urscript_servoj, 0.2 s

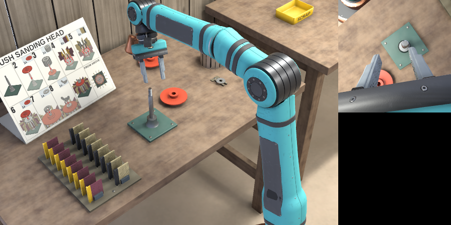R joints -4 8 90 10 106 23, 644 81 994, -42 13 -90, 31 95 0, 50. Camera -522 830 2025, 62 -43 -65, -59 -81 -3
servoj([-0.0755, 0.1358, 1.5631, 0.1736, 1.8584, 0.3995])
rq_move(140)

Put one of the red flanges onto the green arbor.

servoj([0.0075, 0.1865, 1.5745, 0.1346, 1.8089, 0.3051])
rq_move(126)
